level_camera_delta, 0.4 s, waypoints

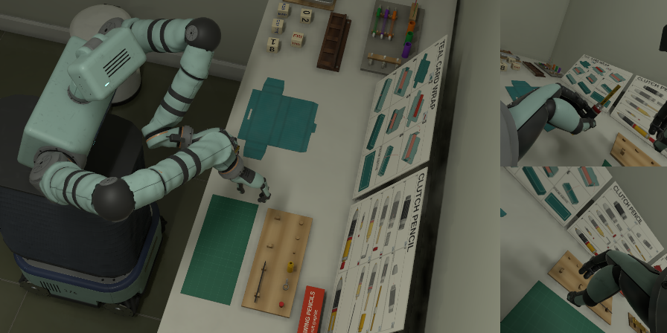R 41 1643 961, -2 100 1, 95 2 -30, 37, tips 13 15 105, 17 64 105, 3 64 105. L -9 1657 1089, 73 28 -63, -67 11 -73, 10, tips 12 -27 105, 18 -50 105, 3 -50 105. Base. Camera 1777, 2 84 54, 100 -2 0

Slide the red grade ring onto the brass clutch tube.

R564506401499509498492t500505499i500494499m500495499 L506500499528515484490t502479492i499512495m500508497 B500500500
